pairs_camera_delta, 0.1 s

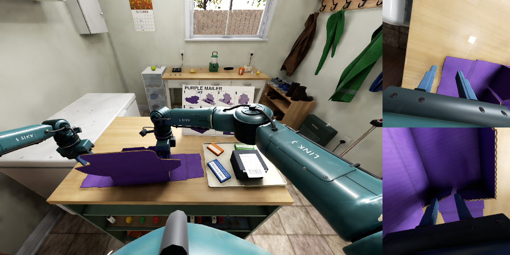R -108 142 565, 1 88 48, -7 -48 88, 36. L -480 162 603, 10 77 62, 99 -14 2, 45. Base. Camera 540, 0 -78 -62

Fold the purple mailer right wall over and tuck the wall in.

R: position x=+2 y=+10 z=+8 rotation rx=+0.1 ry=+0.1 rz=-0.3 grip=+2 | L: position x=+0 y=+1 z=+2 rotation rx=-0.1 ry=+0.1 rz=-0.1 | base forward=+0 left=+0 turn_left=+0.0
